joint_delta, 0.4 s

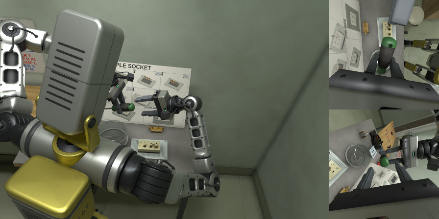R joints 38 29 -22 112 -79 81 52, 393 -32 255, -8 92 -37, -3 37 93, 60. L joints 131 32 -124 115 -54 51 -22, 384 56 219, 3 -32 -95, -100 -9 -1, 32. Torso joints 395. Base. Camera -278 -333 925, 70 22 -68, 36 -93 8

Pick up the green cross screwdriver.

R499501501501501500500500 L500498501498501502500490 B500500509
